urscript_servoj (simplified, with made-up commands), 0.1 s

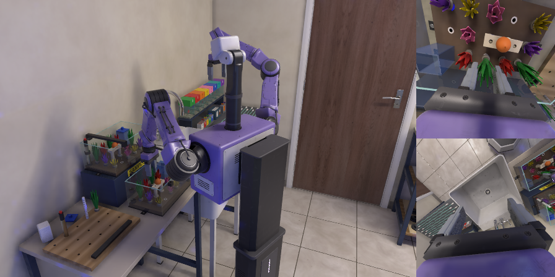R joints 160 37 39 68 77 145 137, 474 -347 538, 0 0 -100, 0 100 0, 94. L joints 133 -12 14 92 9 -46 55, 517 98 107, 0 0 -100, -38 92 0, 36. Torso joints 786. Base. Camera -699 858 929, 66 -63 -41, -70 -72 -1
right: servoj([2.7932, 0.6435, 0.6804, 1.1834, 1.3500, 2.5364, 2.3888])
right: rq_move(0)
left: servoj([2.3228, -0.2152, 0.2370, 1.6122, 0.1596, -0.8055, 0.9568])
left: rq_move(158)
set_torso([0.786])
set_base([0.000, 0.000, 0.0000])

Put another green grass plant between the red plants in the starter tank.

left: servoj([2.3165, -0.2155, 0.2361, 1.6121, 0.1558, -0.7964, 0.9544])
left: rq_move(169)
set_base([0.000, 0.000, -0.0002])
